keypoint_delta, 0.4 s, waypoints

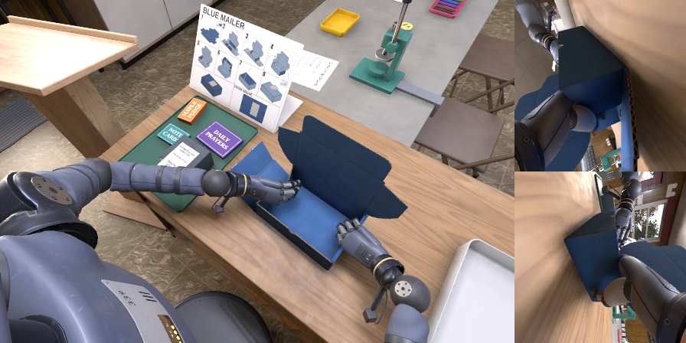R 227 763 262, 21 75 63, -83 -21 52, 15, tips 17 36 124, 21 67 125, 4 65 125, -13 62 122, -28 63 109. L 51 749 420, 58 46 67, -74 -5 67, 0, tips 20 -53 118, 23 -65 123, 4 -61 121, -12 -81 122, -28 -83 109. Base. Camera 794, -4 85 53, 100 4 0

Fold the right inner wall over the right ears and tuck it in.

R498527494498493509505496503t498502499i500499500m500499500r500500500l500500500 L501504501500498502500498502t502479486i498515495m501510495r500500500l500500500 B500500500
